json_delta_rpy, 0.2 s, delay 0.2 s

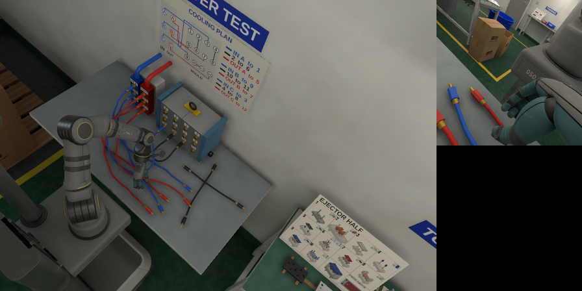R 319 -21 96, 5 -27 -96, -97 -23 1, 23, tips 13 21 104, 18 57 105, 4 58 105. Base. Camera -75 -430 1392, 50 19 -84, 61 -77 19

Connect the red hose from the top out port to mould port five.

{"arm": {"position": {"x": -8.3, "y": -8.1, "z": -15.5}, "rotation": {"roll": 0.1, "pitch": 0.7, "yaw": -2.9}}}
